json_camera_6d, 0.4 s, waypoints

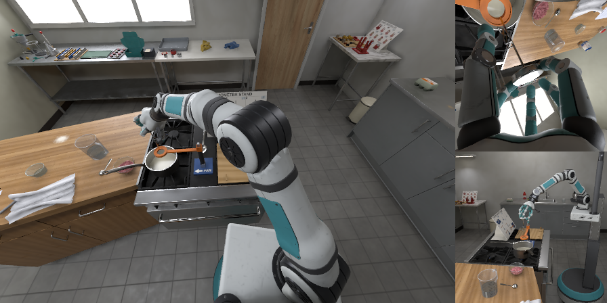R -372 -119 755, -64 17 75, -61 -70 -36, 77, tips 0 -94 146, 35 -9 149, 14 18 147, -13 18 146, -37 -10 150. Base. Head 8 52. Camera 908, 0 -61 -79
{"arm": {"position": [-0.372, -0.119, 0.755], "rotation": [-0.465, 0.695, -0.548, -0.614, -0.699, -0.365], "gripper": 0.077, "thumb": [0.000, -0.094, 0.146], "index": [0.035, -0.009, 0.149], "middle": [0.014, 0.018, 0.147], "ring": [-0.013, 0.018, 0.146], "little": [-0.037, -0.010, 0.150]}, "base": [0.000, 0.000, 0.000], "head": [0.139, 0.909]}

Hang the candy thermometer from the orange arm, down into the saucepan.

{"arm": {"position": [-0.372, -0.109, 0.762], "rotation": [-0.458, 0.703, -0.545, -0.618, -0.692, -0.373], "gripper": 0.076, "thumb": [0.000, -0.094, 0.146], "index": [0.024, -0.008, 0.146], "middle": [0.014, 0.018, 0.147], "ring": [-0.014, 0.018, 0.147], "little": [-0.026, -0.009, 0.147]}, "base": [0.000, 0.000, 0.000], "head": [0.136, 0.909]}
